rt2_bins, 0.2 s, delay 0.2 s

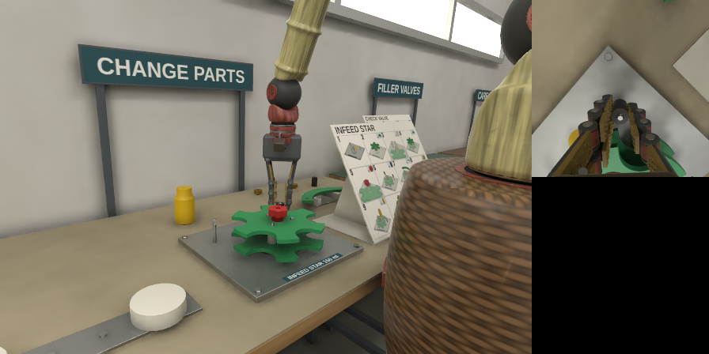R 475 -196 882, 0 0 -100, -94 -34 0, 19. Base. Camera 182 525 1140, 41 -88 -23, -90 -43 2

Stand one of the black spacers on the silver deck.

0 128 128 124 128 128 128 233 128 128 128
